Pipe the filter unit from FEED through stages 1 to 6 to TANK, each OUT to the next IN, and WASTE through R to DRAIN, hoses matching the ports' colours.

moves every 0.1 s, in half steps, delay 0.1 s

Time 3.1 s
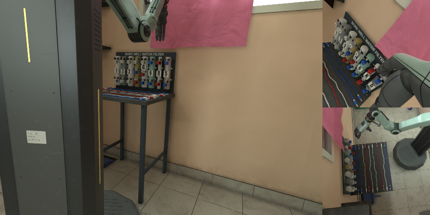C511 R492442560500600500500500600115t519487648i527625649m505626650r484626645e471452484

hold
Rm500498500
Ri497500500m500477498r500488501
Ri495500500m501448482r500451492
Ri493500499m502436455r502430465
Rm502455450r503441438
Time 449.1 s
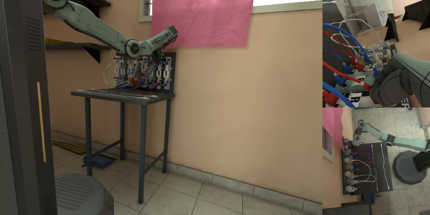C511 R492479598511581558411483542000t522550646i522566649m508553582r486550573e456471505

R503512505i500500499m500500497r500500498
Ri500501500
R502512503t500499500i500501500
R499510503t500498500i500501500
R498508501t500496500i499504500
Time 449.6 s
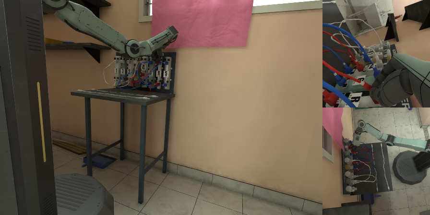C511 R492480598511581557411483542000t522549646i522567649m508553579r486550571e456472505

R495502491503500498500i499505500
R490502483505498497500i499505501
R486500480507498496500t499496501i499503501m500500502r500500503
R486500480508500498500t499494502i500503501r500499505
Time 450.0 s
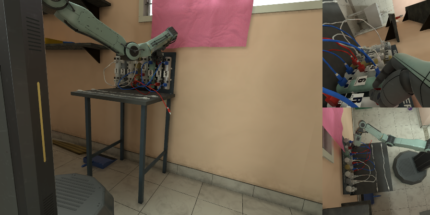C511 R491481595512579560410483541000t521545646i521571649m508553579r486550571e454477503

R488502479508500498500t499494502i500503501m500497505r500499506
R489502481508498498500t499495502m500497505r500499505
R493502488t499497501m500498505
Ri499501500r500500502
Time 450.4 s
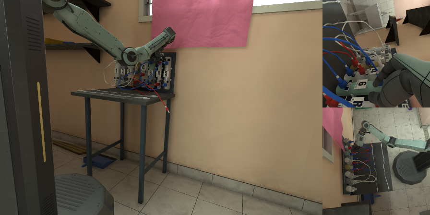C511 R488481591514575564410482540005t520539649i521575650m508550585r486548578e453484499

Rm500501502
Rt500499500m500501502
hold
Rt500501500m499502502
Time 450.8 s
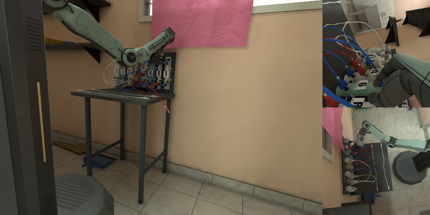C511 R488481591513575564410482540006t520537649i521576650m508551588r486548579e453484499

R497498499t500505500i501496500
R496496498t500506500i501495500
R497498499t500505500
R499498503t500505500i500495500
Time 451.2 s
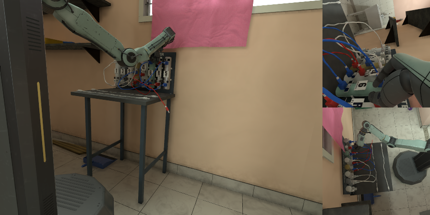C511 R488481591513575564410482540001t520542649i522572650m508552589r486548579e453484499

Rt500505500i500496500
R501500502t499505500i500495500
R501500502t500505500i501495500
R502500503i501495500
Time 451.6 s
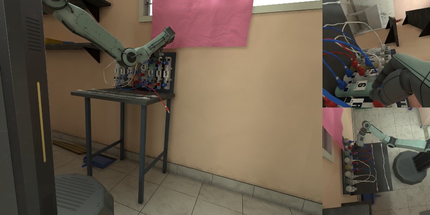C511 R488481592513575564410482540000t519548649i522567650m507552589r486548579e453483500

R503500505t501506498i501494498
R504500507t501515495i502486495m501500497r500500497
R505500509t501507498i501494498m501500496r500500496
R506498510t500505499i500496499m500500496
